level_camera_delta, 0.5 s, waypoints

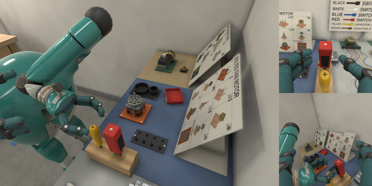R -252 175 205, 82 9 57, 56 16 -82, 126, tips 0 -75 146, 12 74 147, -12 74 147. L -165 352 285, 85 36 -38, -42 3 -91, 57, tips 0 38 145, 12 -37 146, -12 -37 147. Base. Camera 1387, -4 66 75, 100 6 0

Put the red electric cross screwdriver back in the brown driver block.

R500500500 L469467515501501502501t500500500i500499500m500500500 B500500500
